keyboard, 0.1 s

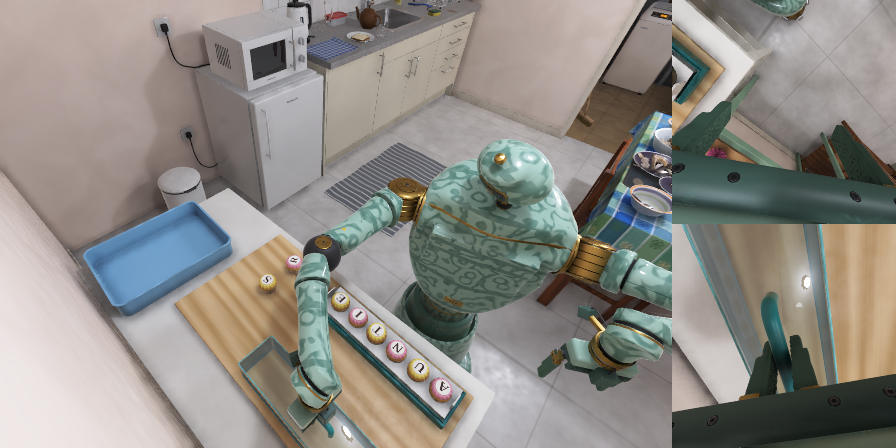R -4 858 225, 0 100 -1, 71 1 71, 15. L 550 747 275, 0 100 0, 98 0 -22, 110. Base. Camera 1770, 4 72 69, 100 -5 0

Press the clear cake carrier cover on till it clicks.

R> x15
